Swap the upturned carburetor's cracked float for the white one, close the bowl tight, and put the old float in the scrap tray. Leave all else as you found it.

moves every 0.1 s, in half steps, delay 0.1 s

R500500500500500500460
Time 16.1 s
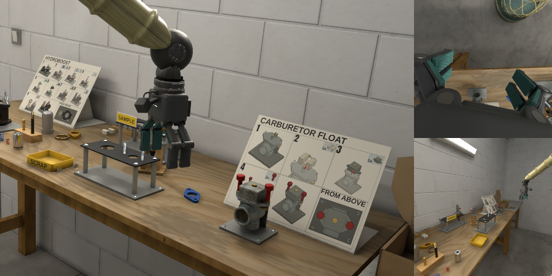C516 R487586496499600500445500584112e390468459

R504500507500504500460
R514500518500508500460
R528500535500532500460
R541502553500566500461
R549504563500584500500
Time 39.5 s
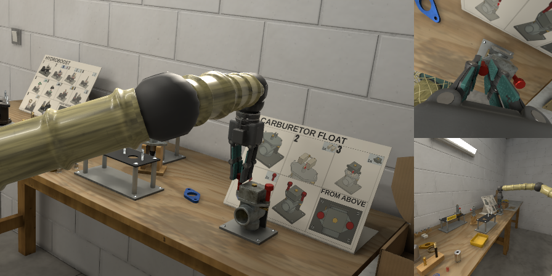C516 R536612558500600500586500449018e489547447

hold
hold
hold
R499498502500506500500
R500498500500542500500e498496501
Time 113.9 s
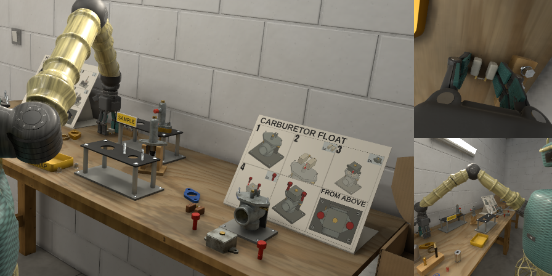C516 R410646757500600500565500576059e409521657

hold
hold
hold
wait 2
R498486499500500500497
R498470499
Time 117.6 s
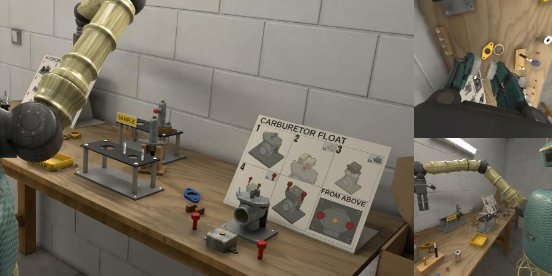C516 R388582738500600500410500456048e444505631

R503496497 B486500466
B483501458
R503498497 B481501451
B478501446
B475501440
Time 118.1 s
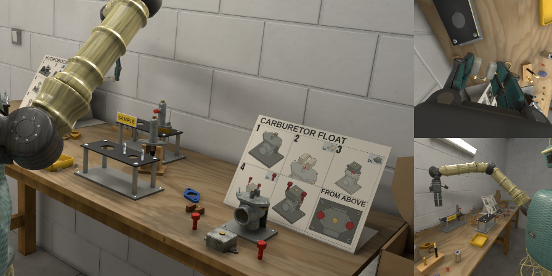C516 R418582723500600500405500469048e458505611

R499498498 B473502433
B472502428
B470502426
R498498499 B469502423
B468502421
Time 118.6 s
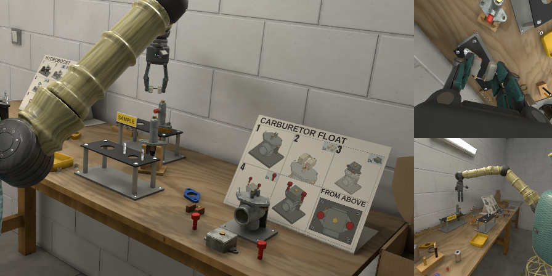C516 R468582682500600500400500494048e478505564

B468503420
B468503419
B468503422
B469502425
B471502428
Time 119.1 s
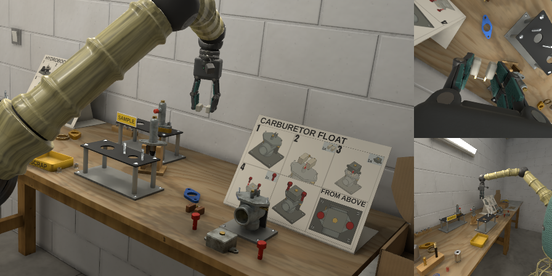C516 R511582620499600500403499525048e484505504

B472502430
B474502434
B476502441
R496500505 B479502448
B482501455
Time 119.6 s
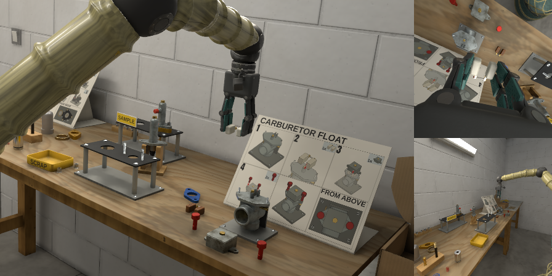C516 R531582559500600500413499549048e474505454

B484501462
B487501468
R499498502 B491501476
B495501485
R500502508 B498501493
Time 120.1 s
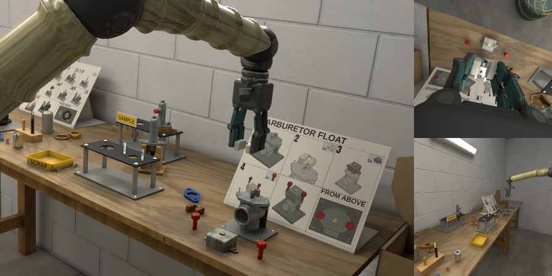C516 R534581526500600501421499561048e464505430

hold
hold
hold
hold
hold
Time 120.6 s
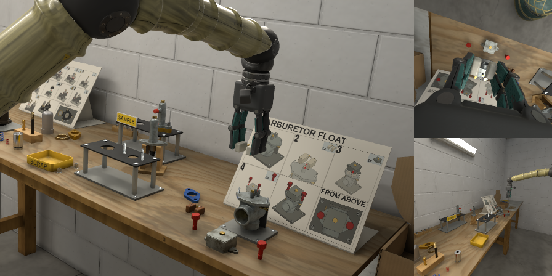C516 R534582524500600500421500562048e463505429

hold
R503504511 B500500500
R508512523
R515526544
R521538560
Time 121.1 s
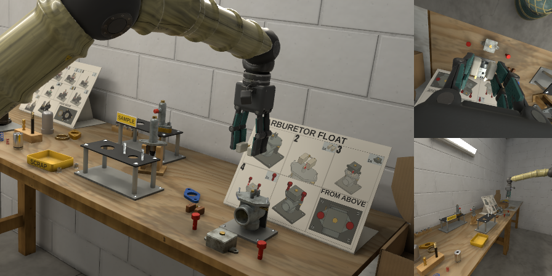C516 R535583527500600500421500562048e464506432

R524550569500498500500
R524558569
R522568562501498498500e527546561
R519572553e525546553
R513572535e521540537
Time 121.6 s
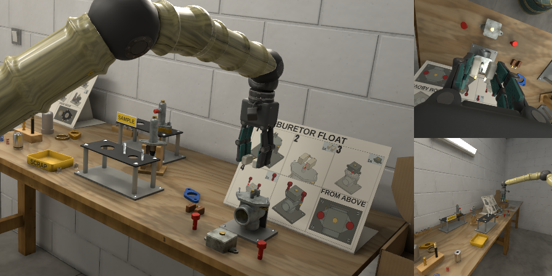C516 R542597544500600500420500561048e471516450

R507564519
R502546507
R499526502
R498514501
R498508499
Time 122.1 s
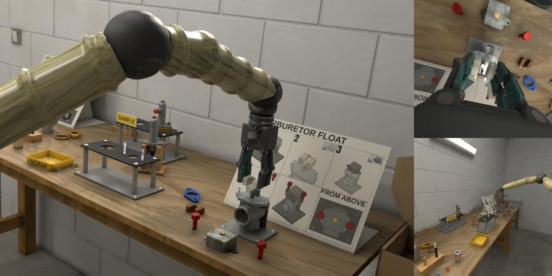C516 R544612549500600500420500560048e474523456

hold
hold
hold
hold
hold
R503508503
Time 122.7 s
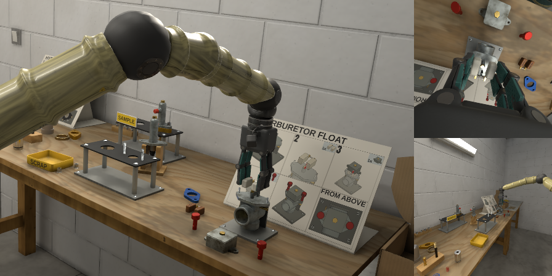C516 R544613549500600500420500560048e474524456

R505518505
R503524505
R499524502
R498520499
R498518499
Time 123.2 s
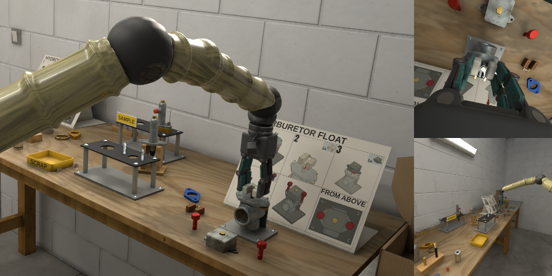C516 R544619550500600500420500560048e475526458

R500514500
R500510500
hold
hold
R498504499500502500510
hold
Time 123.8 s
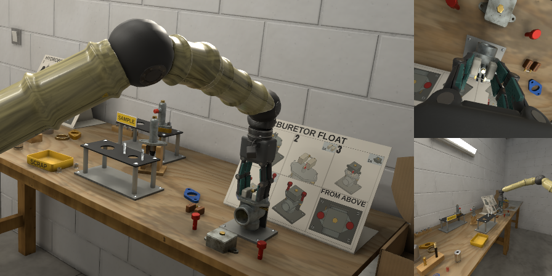C516 R544621550500600500420500560048e476527458

hold
hold
R500490500
R500476500
R498466499500498500500e496490491
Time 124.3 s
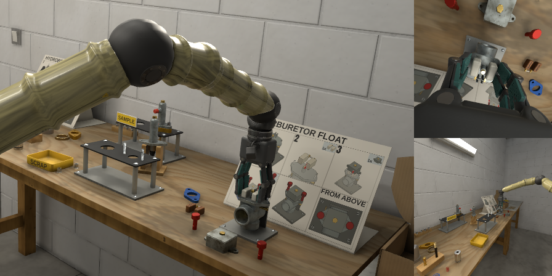C516 R544621550500600500421500561058e476527458

R493462494500494500500e497488487
R481468478500472500515e497482466
R464478457500438500500e500480432
R451492439500412500500e507486407
R444508431500398500500e512498397
